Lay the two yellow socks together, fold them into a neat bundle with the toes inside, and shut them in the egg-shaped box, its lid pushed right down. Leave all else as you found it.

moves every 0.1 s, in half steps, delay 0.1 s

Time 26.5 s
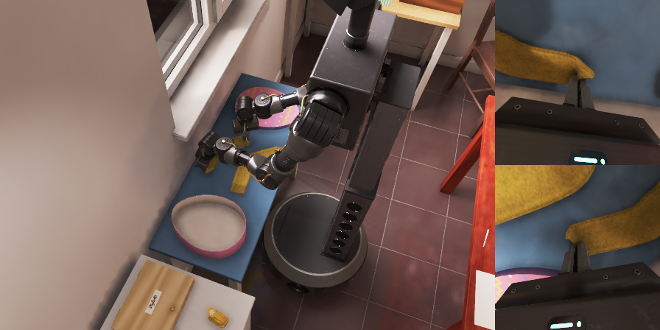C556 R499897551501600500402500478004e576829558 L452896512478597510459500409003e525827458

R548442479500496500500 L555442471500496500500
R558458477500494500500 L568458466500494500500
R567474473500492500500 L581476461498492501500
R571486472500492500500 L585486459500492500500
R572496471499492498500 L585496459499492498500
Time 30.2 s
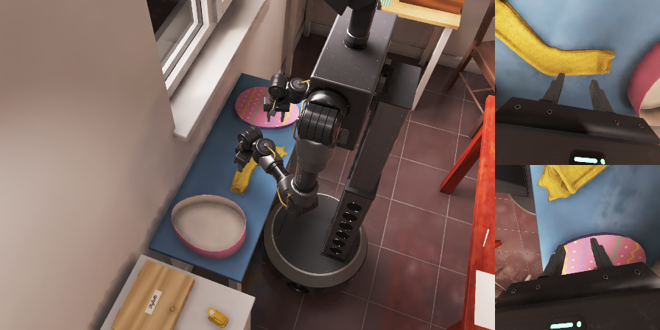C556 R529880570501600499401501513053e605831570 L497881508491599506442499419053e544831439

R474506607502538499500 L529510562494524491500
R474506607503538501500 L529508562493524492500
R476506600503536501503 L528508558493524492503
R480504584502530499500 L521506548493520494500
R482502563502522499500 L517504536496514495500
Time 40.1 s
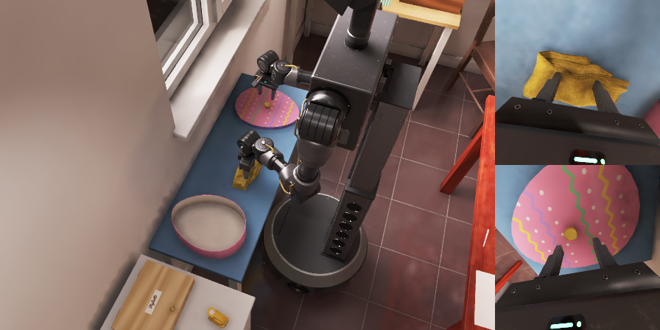C556 R522882601500600500412500548056e591830572 L501900508500600500463500407047e547831449

L497510497498500501490
L497510497498500501490
L497510497500500500490
L495510498500500500490
L497510497497500499490
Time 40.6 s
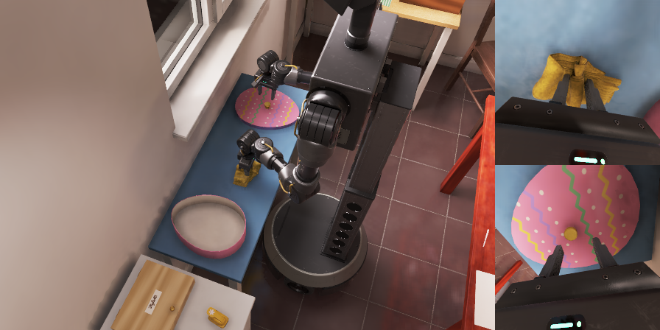C556 R522882601500600500412500548056e591830572 L500900509499600501463500407026e547831449

L497510497497500499490
L499510496498500501490
L499510496498500501491
L500512496498500501493
L500512496500500500494
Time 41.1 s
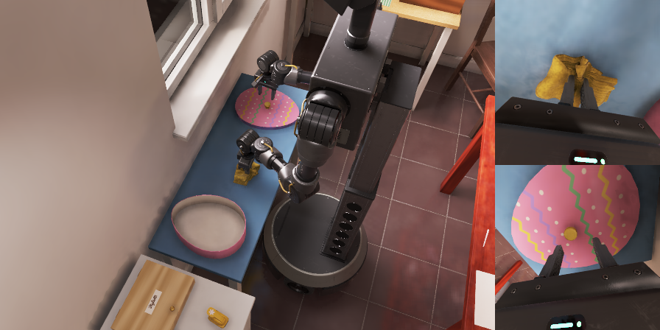C556 R522882601500600500412500548056e591830572 L500900509499600500463500407011e546831449

L500510496500500500494
L500510496499500498494
hold
hold
hold
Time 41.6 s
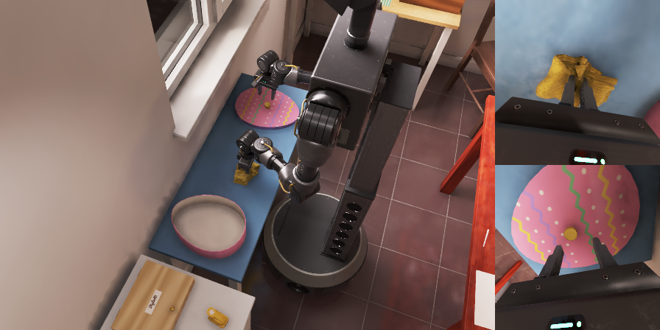C556 R522882601500600500412500548056e591830572 L500900509500600501463500407011e547831449

L499488492
L497460486
L493434483
L492416480
L487410473504500500500
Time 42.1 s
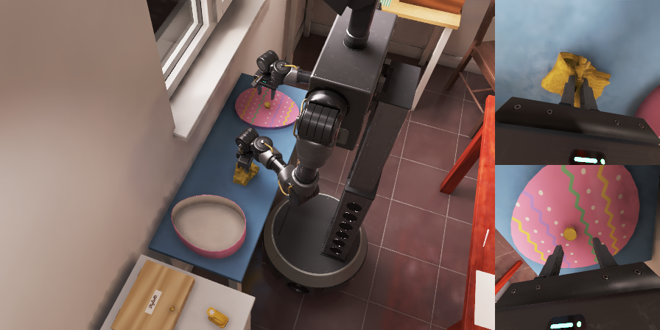C556 R522882601500600500412500548056e591831573 L499891506500600500463500407011e545831444

L481410464510500503500
L472414453514500507500
L464420443516500513500
L456438427516498517500
L447458416511498522500e530496458
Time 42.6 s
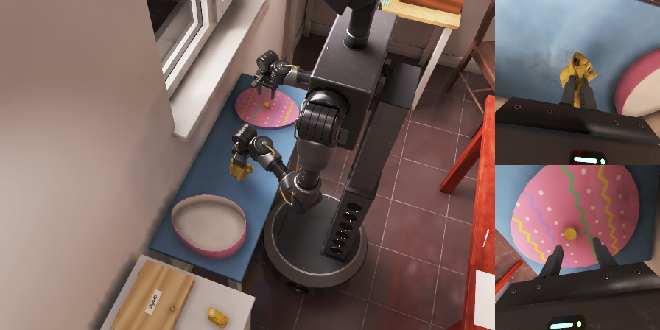C556 R522882601500600500412500548056e591830572 L492870495493599511463508408011e551831435

L439480408503498523500
L435496401497498520500
L434506399493498514500
L435508401488498509500
L435508403487498505500
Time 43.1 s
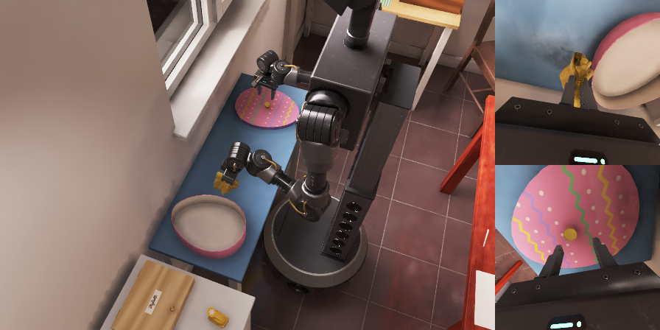C556 R522882601500600500412500548056e591830572 L477867472479597511463503407011e555830432

L439508406489498500500
L446508420492498497500
L459504441493500494500
L475502465
L490500480
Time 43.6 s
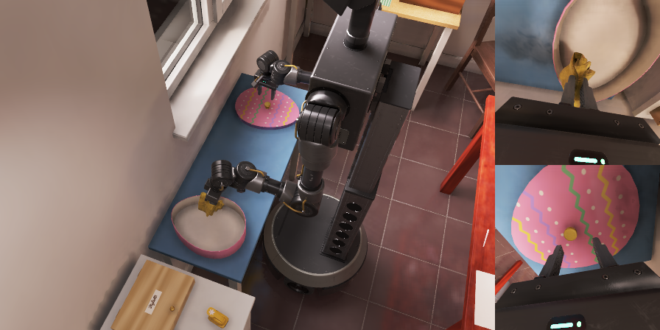C556 R522882601500600500412500548056e591830572 L464868453480598504464497407011e548831436

L497500493
hold
hold
hold
hold
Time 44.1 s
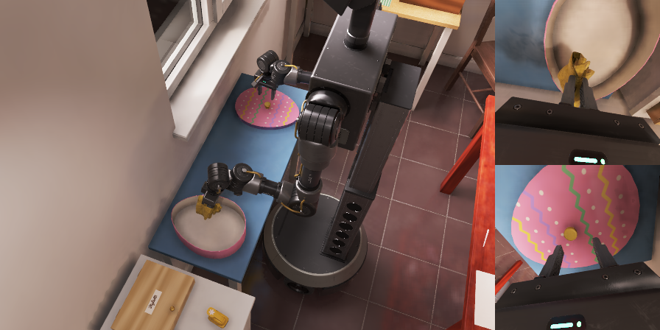C556 R522882601500600500412500548056e591830572 L463869451480598504464496407011e548831436

hold
hold
hold
hold
hold
L501516502501500493500
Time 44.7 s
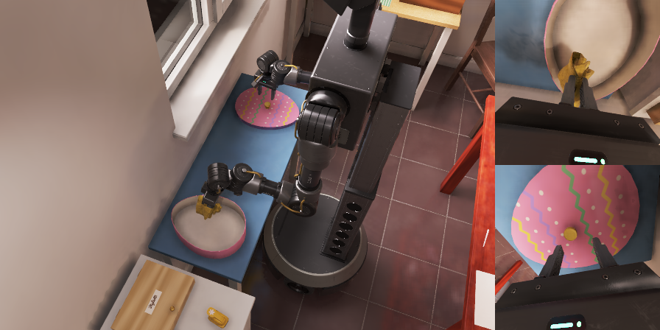C556 R522882601500600500412500548056e591830572 L463869451480598504464496407011e548831436

L501536502504500488500
L501550504503502481500
L500554504504502479500
L499562498506502476500
L496564491506502478500
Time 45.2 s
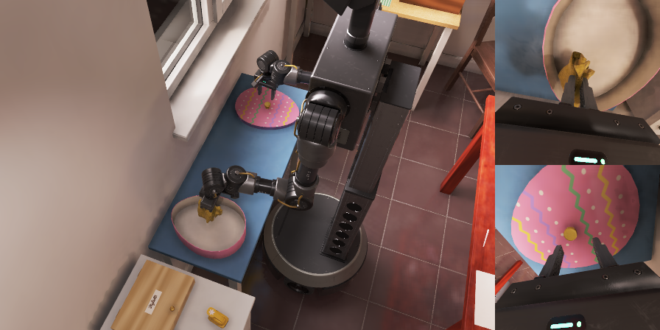C556 R522882601500600500412500548056e591830572 L463879452494600507463504407011e542831445

L493554483503502486500
L491538478501500493500
L490528470
L488526466
L487526462
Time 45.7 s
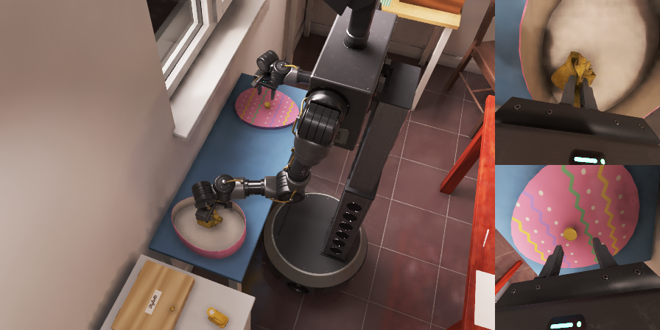C556 R522882601500600500412500548056e591830572 L461891447504599510463510408011e536830448

L484524459
L483520462
L487516467
L492510480
L496504491500500500515
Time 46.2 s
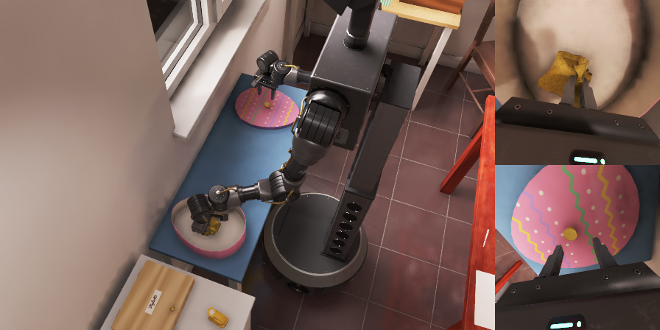C556 R522882601500600500412500548056e591830572 L458896438503599509463510408011e530829447

L499498496
L501496497500500500529
L501494497
L499492498500500500511
L498476494
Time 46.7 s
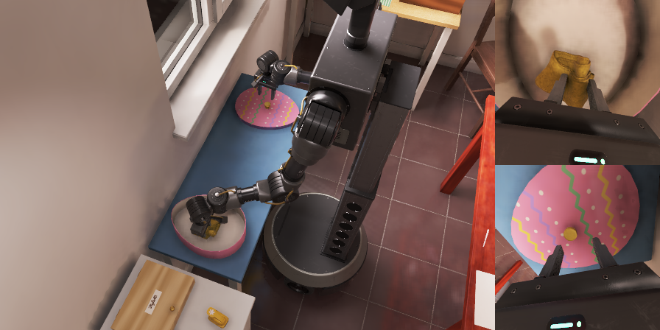C556 R522882601500600500412500548056e591830572 L457895437503599509463510408043e530829447

L496458491498500501503
L499440487495500504500
L505434485495500509506
L520432485493498514500
L536432488491498516504
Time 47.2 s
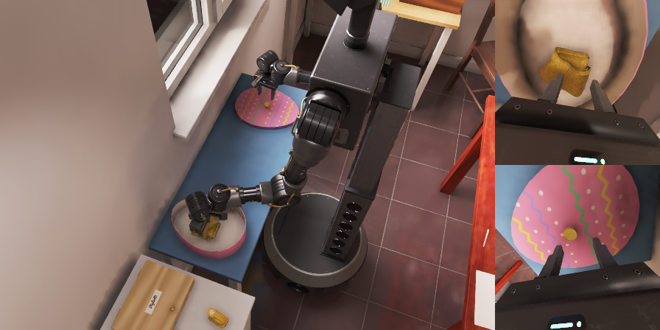C556 R522882601500600500412500548056e591830572 L458883434499600506463506407052e536830442

L545442493491500516500
L539454495494500513500
L526472496496500506500
L512486497
L504496499
